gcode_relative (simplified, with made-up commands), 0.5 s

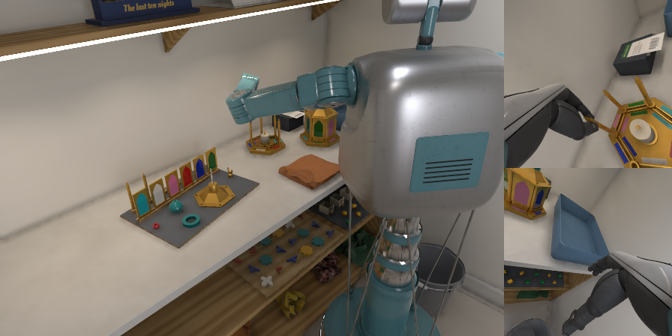R 399 -253 142, 0 0 -100, 100 0 0, 96, tips 15 -12 123, 21 106 124, 4 106 125. L 610 437 135, 4 1 -100, -99 -13 -4, 0, tips 15 -38 124, 16 -58 125, 6 -44 63. Base. Camera -878 512 733, 87 -4 -50, -8 -100 -6

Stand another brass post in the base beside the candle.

T2 G91 G1 X-0.1 Y0.9 Z-5.0
T2 M100 (thumb) 1.0 -3.0 -2.1
T2 M100 (index) 0.5 2.8 -0.9
T2 M100 (middle) 0.1 -1.0 -0.7
